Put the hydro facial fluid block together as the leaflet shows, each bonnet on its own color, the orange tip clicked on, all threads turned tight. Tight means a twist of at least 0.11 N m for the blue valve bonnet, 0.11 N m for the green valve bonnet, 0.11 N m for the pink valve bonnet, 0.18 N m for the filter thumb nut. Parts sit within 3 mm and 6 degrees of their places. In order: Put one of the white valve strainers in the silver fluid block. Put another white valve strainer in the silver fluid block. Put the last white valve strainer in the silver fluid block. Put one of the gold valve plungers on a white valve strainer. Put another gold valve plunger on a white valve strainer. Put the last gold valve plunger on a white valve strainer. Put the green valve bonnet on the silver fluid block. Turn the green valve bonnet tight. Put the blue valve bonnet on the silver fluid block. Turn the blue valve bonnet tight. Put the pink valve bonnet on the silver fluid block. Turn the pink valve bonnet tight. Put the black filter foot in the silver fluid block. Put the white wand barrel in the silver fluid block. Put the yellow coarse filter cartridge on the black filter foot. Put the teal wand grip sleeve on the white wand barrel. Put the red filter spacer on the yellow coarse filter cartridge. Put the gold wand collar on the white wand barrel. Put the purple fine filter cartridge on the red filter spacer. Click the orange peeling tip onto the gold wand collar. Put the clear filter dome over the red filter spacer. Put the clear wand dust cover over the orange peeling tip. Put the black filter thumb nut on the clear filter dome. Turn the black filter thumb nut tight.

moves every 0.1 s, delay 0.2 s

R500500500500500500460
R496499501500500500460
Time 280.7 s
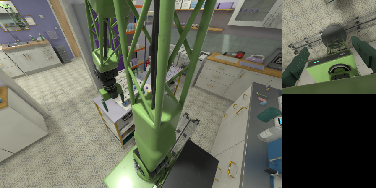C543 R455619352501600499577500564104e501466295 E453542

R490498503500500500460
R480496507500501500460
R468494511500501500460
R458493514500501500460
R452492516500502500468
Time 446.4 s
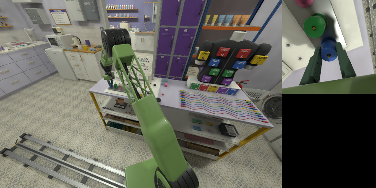C540 R414655469500600500448500414031e465529386 E484540

hold
hold
R499500500500499500510
R499500500500499500507
hold
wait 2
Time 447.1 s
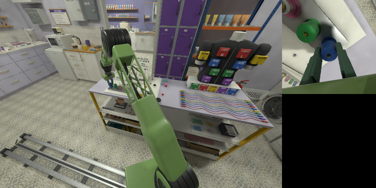C540 R414655469500600500430500429031e465529386 E484540

hold
R500499500500499500500
R500499500500486500500
R500500500500470500500
R500500500500462500500
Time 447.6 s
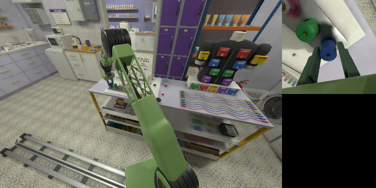C540 R413654469500600500433500426038e465529385 E484540

R500500500500461500500
R500500500500461500500
R500500500500460500500
R500500500500460500500
R500500500500461500500
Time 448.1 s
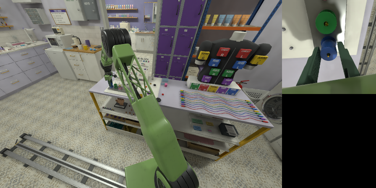C540 R413654469500600500499500400038e465529385 E484540

R500500500500461499500
R500500499500460499500
R500500499500460500500
R500500500500461500500
R500500501500461500500
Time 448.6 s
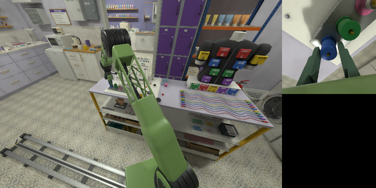C540 R413654469500600500569500427038e465529385 E484540

R500500500500460500500
R501500500500460500500
R500500500500461500500
R500501500500461500500
R500500500500460500500
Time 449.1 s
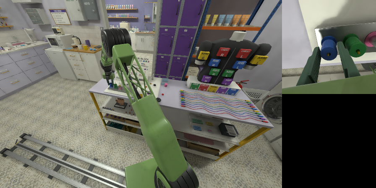C540 R413654469500600500600500495038e465529385 E484540

R500500500500460500500
R500500500500461499500
R500500500500461499500
R499500500500460500500
R500500500500460500500
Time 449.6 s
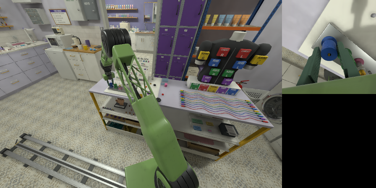C540 R413654469500600500576500565038e465529385 E484540

R500500500500461500500
R500500500500461500500
R500500500500460500500
R500500500500460500500
R500500500500461500500
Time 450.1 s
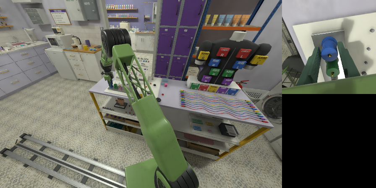C540 R413654469500600500509500600038e465529386 E484540

R500500500500461500500
R500500500500460500500
R500500500500463500490
R500500500501478500500
R500500500501493500500
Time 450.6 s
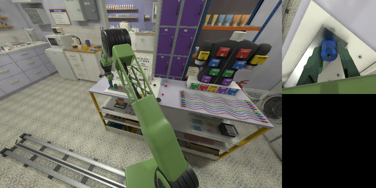C540 R413654469500600500438500578038e465529386 E484540

hold
R500500500500503500500
R500500500500517500500
R500500500500532500500
R500500500500539500500
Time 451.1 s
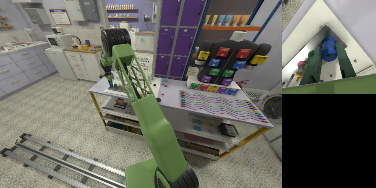C540 R413655469500600500432500574031e465529385 E484540

R500500499500540500500
R500500499500539500500
R500500499500539501500
R500500499500540501500
R500500499499540500500
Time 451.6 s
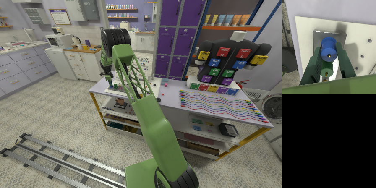C540 R413655469500600501499499600031e465529385 E484540

R500500499499539500500
R500500499500539500500
R500500499500540500500
R500500498500540501500
R500500498500540501500
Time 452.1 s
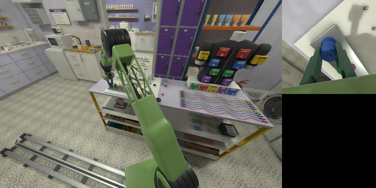C540 R413655469500600500569500573031e465529385 E484540

R500500498499540500500
R500500498499539500500
R500500499500539500500
R499500499500540500500
R499500498500540501500
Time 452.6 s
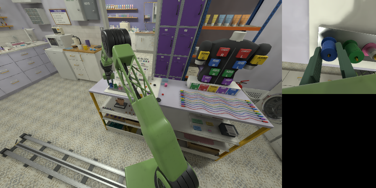C540 R413655469500600500600500505031e465529386 E484540

R499500498500539501500
R499500499500539500500
R499500499500540500500
R499500499500540501500
R499500499500539501500
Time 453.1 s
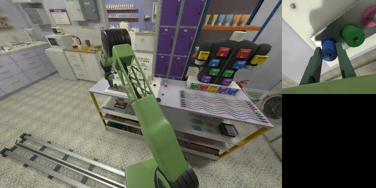C540 R414655469500600500575500434031e465529386 E484540

R499500499500539500500
R499500499500540500500
R499500499500540500500
R499500499500539501500
R499500499500539501500
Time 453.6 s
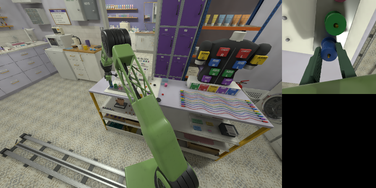C540 R414655469500600500508500400031e465529386 E484540

R499500499500540500500
R499500499500540500500
R499500499500535500500
R499500499500519500500
hold
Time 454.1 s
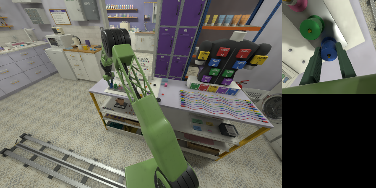C540 R414655469500600500438500422031e465529385 E484540

hold
R499500500500500500510
R499500500500500500507
hold
hold
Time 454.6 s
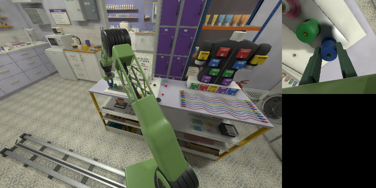C540 R413655469500600500430500429037e465529386 E484540

R500500500500499500500
R500500500500488500500
R500500500500471500500
R500500500500462500500
R500500500500461500500
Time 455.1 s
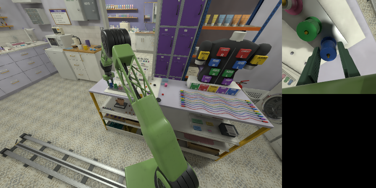C540 R413655469500600500440500420038e465529386 E484540

R500500500500461500500
R500500500500460500500
R500500500500460500500
R500500500500461500500
R500500500500461499500
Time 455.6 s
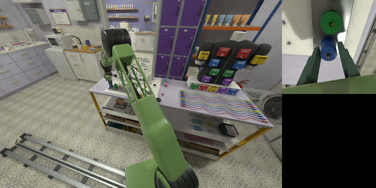C540 R413655469500600500513500401038e465529386 E484540

R500500500500460499500
R500500500500460500500
R500500500500461500500
R500500500500461500500
R500500500500460500500
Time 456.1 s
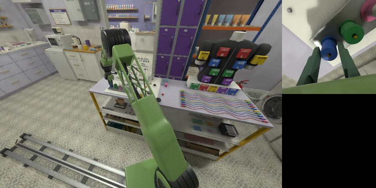C540 R413655469500600500578500437038e465529386 E484540

R500499500500460500500
R500500499500461500500
R500500500500461500500
R500500500500460499500
R500500500500460499500
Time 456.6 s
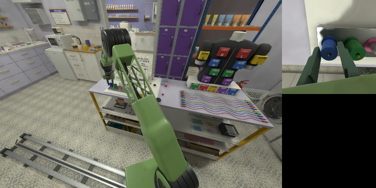C540 R413655469500600500600500508038e465529385 E484540

R500500500500461500500
R500500500500461500500
R500500500500460500500
R500500500500460500500
R500500500500461500500
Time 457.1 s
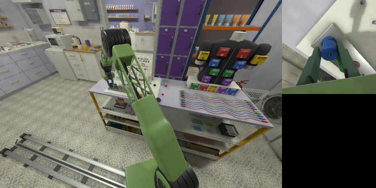C540 R413655469500600500566500575038e465529386 E484540

R500500500500461500500
R500500500500460500500
R500500500500460500500
R500500500500461499500
R500500500501461499500
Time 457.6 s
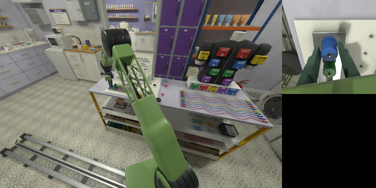C540 R413655469500600500495500600038e465529386 E484540

R500500500500460500500
R500500500500462500490
R500501500500476500500
hold
R500499500500499500500
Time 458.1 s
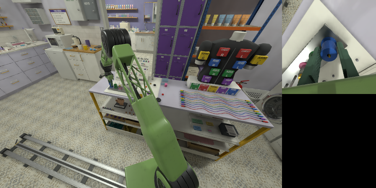C540 R413655469500600500431500572032e465529385 E484540

R500499500500502500500
R500499500500516500500
R500499500500531500500
R500499500500538500500
R500499500500540500500
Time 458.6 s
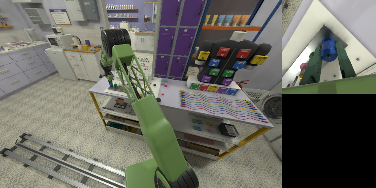C540 R413655469500600500441500581031e465529386 E484540

R500499499500540500500
R500499499500539501500
R500499499500539501500
R500499499500540500500
R500499499500540500500
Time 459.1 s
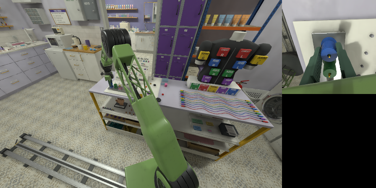C540 R413655469500600500513500599031e465529386 E484540

R500499499500539500500
R500499499500539500500
R500499499500540500500
R500499499500540500500
R500499498500540500500
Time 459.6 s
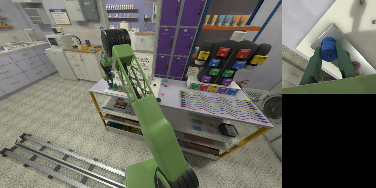C540 R413655469500600500578500562031e465529386 E484540

R500499498500539501500
R500499498500539501500
R500499499500540500500
R499499499500540500500
R499499499500539501500
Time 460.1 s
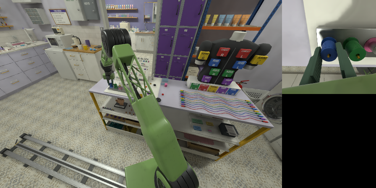C540 R414655469500600500600500491031e465529385 E484540

R499499499500539501500
R499499499500540500500
R499499499500540500500
R499499499500540501500
R499499499500539501500
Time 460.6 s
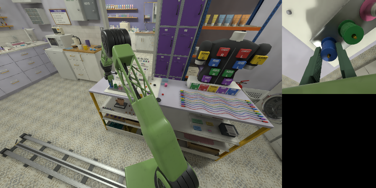C540 R414655469500600500565500424031e465529386 E484540

R499499499500539500500
R499499499500540500500
R499499499500540501500
R499499499500539501500
R499499499500539500500
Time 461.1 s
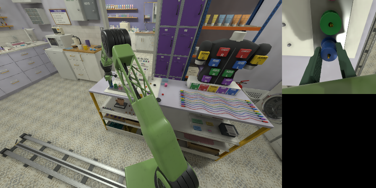C540 R414655469500600500495500400031e465529386 E484540

R499499499500540500500
R499499499500536500500
R499499499500521500500
hold
hold
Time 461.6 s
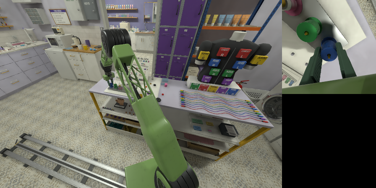C540 R414655469500600500432500427031e465529386 E484540

R499499499500500500510
R499499499500500500507
hold
hold
hold
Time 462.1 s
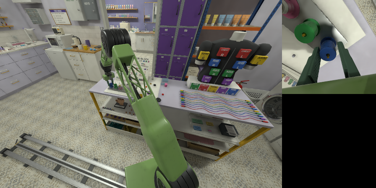C540 R413655469500600500430500429038e465529386 E484540

R500500500500489500500
R500500500500472500500
R500500500500463500500
R500500501500461500500
R500500501500461500500
R500500500500460500500
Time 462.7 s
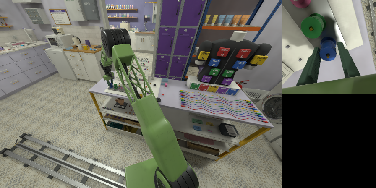C540 R413655469500600500459500409038e465529385 E484540

R500500499500460500500
R500500500500461500500
R500500500500461499500
R500500500500460499500
R500500500500460500500
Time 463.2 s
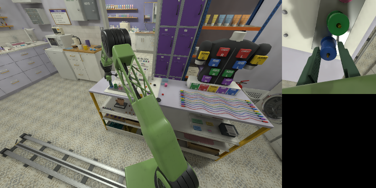C540 R413655469500600500533500406038e465529386 E484540

R501500500500461500500
R500500500500461500500
R499500500500460500500
R500500500500460500500
R500500500500461500500
